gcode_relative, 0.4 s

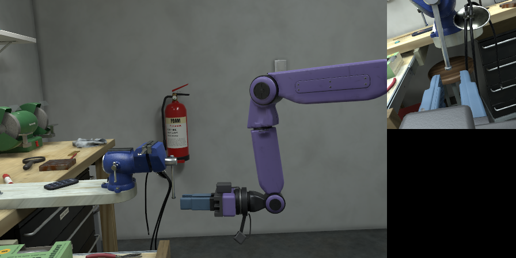R 532 85 833, 78 63 0, 62 -78 -10, 24. Camera -80 634 1135, 71 -69 -14, -70 -72 -5

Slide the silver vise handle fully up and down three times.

G91 G1 X18.4 Y17.0 Z0.4
